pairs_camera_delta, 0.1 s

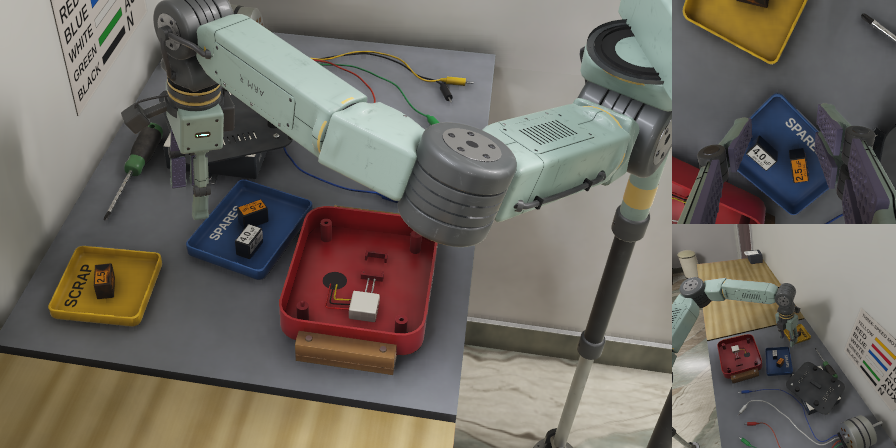R -184 -44 1192, -10 74 67, -34 -66 67, 56. Base. Camera 886, 0 -73 -68

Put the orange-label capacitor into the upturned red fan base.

position x=+41 y=-17 z=+24 rotation rx=+1.0 ry=-0.9 rz=-5.6 grip=-22 | base forward=+0 left=+0 turn_left=+0.0
